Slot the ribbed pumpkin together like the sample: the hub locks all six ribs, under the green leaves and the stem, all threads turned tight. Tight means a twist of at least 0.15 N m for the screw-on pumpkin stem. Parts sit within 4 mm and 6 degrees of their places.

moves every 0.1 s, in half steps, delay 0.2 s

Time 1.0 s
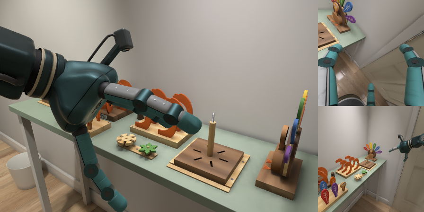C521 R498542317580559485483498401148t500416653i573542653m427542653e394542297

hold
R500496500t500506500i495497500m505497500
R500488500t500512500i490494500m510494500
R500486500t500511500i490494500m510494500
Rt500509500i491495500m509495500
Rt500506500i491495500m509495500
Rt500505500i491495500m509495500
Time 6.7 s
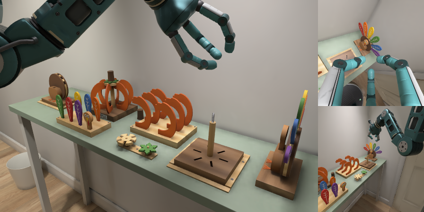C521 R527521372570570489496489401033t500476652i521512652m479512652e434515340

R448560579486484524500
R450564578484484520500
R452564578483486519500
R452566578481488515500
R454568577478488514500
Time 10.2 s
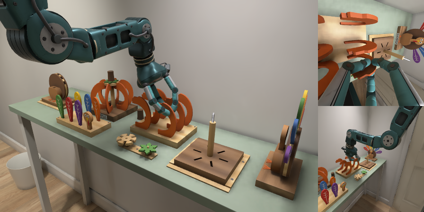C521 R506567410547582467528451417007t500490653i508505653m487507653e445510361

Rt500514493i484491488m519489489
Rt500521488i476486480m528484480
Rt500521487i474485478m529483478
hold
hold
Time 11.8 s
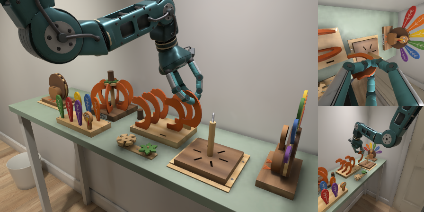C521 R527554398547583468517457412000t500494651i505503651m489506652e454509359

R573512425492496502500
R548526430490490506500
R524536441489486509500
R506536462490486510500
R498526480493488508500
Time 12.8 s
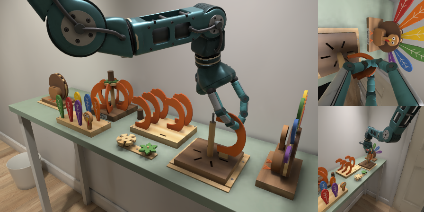C521 R545561376544582465529449419000t500494651i505503651m489506652e464506355

R505510504500502500500
R504514503
R501512502
R500512500
R500512500
R500508500
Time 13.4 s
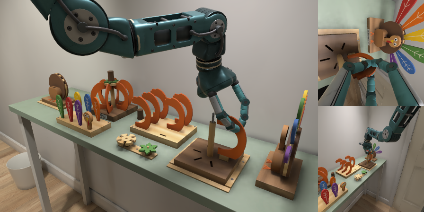C521 R545564376544582464528449419000t500494651i505503651m489506652e465505355

hold
hold
R500510500
R500518500i475486479m527484479
R500514500t500512492i483490486m520488486
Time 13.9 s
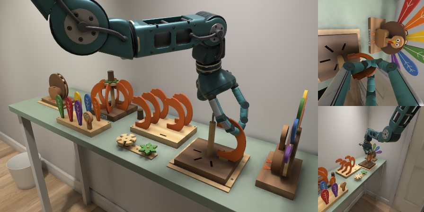C521 R545566376544582464528449419000t500494651i505503651m489506652e465505355

R500504500t500496498i500500496m505497495
Rt500485501i512507501m493504500
Rt500485502i514508502m491505500
Rt500487503i515509503m491505501
Rt500495501i507504501m495503501
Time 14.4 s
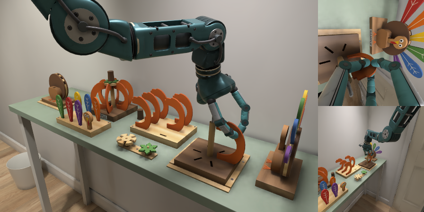C521 R545568376544582464528449419013t500485651i511506650m486508651e465505355

Rt500499500i501501500m499501500
Rt500501500m501500500
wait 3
R489480509
R479458519
R472444532500498500500
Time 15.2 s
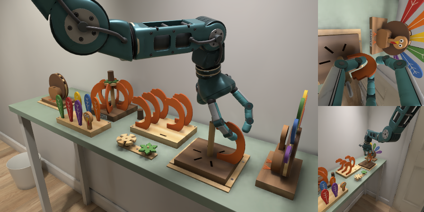C521 R545568376544582464528449419029t500478652i520511652m481511652e465505355

R470444544
R466452565498498501500
R462466583499498498500
R454484594501498497500
R445498595503496496500
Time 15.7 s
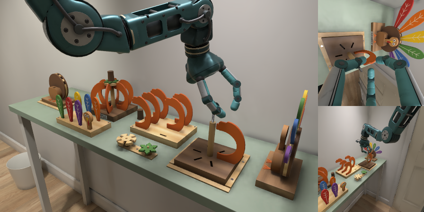C521 R537555388545582465530449419028t500478652i520511652m481511652e461506360

R439506592505494497500
R434510587505494497500
R430516580
R428520572
R432526559501504502500
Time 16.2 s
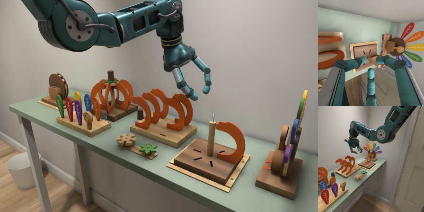C521 R524554410548582469531450419028t500478652i520511652m481511652e456505367

R441528542500506500500
R463520521500506500500
hold
hold
hold
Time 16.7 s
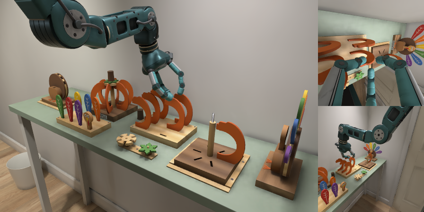C521 R508560423548581467529450418028t500478652i520511652m481511652e450505372

hold
hold
R511514496
R521530493
R524534489501500502500
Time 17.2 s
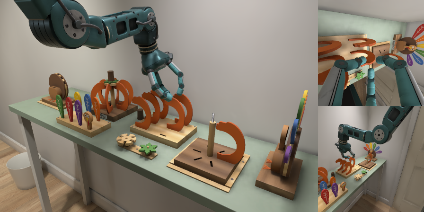C521 R508560423547582467528450418028t500478652i520511652m481511652e450505372

R519528489
R511518491
hold
R498500501
Rt500503500i498499500m501499500
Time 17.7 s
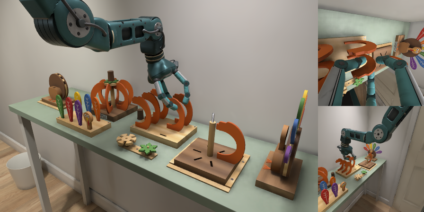C521 R513567421547582467529451418028t500478652i520511652m481511652e453504372

Rt500505500i496498500m503498500
Rt500505500
Rt500505500i496498500m503498500
Rt500505500i496498500m503498500
Rt500505500i496498500m503498500
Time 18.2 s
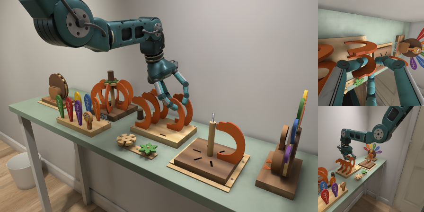C521 R513567421547582467529451418022t500482652i517510652m483510652e453505372

Rt500505500i496498500m504498500
Rt500505500i496498500m504498500
Rt500505500i496498500m504498500
Rt500501500i496498500m500500501
Ri496498500
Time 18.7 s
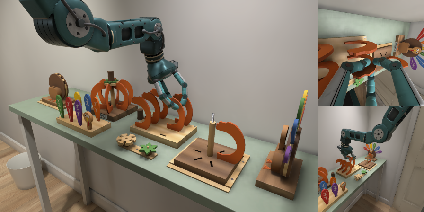C521 R513567421547582467529451418008t500490653i511506652m487507652e453505372

Ri496497500m500500499
Ri495497500
Rt500509495i490494493m513493493
Rt500518490i481489485m523487486
Rt500523485i474485476m530483478
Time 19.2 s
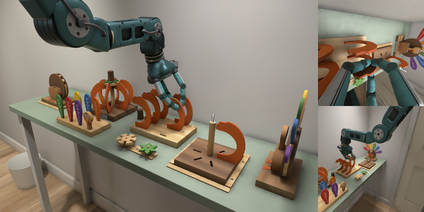C521 R513567421547582467529451418006t500490653i507504653m486508653e453505372

Ri474485478
hold
hold
R500482500
R500466500500498500500
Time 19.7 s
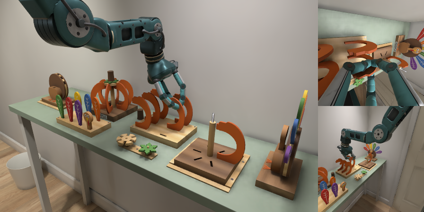C521 R513567421547582467529451418000t500494651i505503651m489506652e453505372

R502466499498492501500
R504478495498486501500
R512484489497478502500
R521486479497470502500
R533488470497464502500
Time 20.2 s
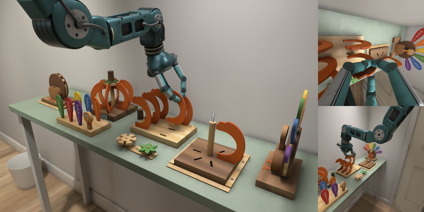C521 R514561420549582471537450422000t500494651i505503651m489506652e452505370

R542490460496462500500
R550488454496462500500
R552490450498462501500
R555496446498460501500
R556498445497460499500
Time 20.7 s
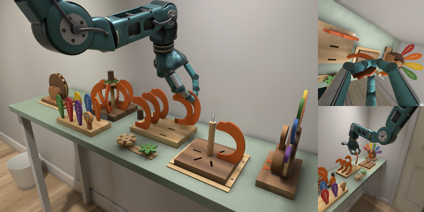C521 R525558410556582487561449439000t500494651i505503651m489506652e455507363

R556502445499460498500
R554504445501460497500
R550508447502462499500
R544510452502462499500
R534512463501464502500
